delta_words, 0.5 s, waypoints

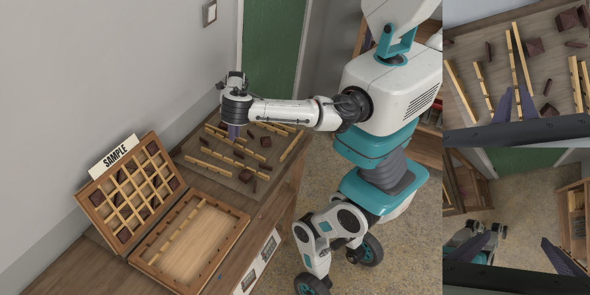R 633 753 1442, 0 100 0, 78 0 63, 128. L 49 1006 1147, 0 100 0, 63 0 78, 20. Base. Camera 1070, 0 68 73, 100 0 0

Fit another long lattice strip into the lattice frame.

R right 0 L down 38 near 1 tipaway 0 B500500500
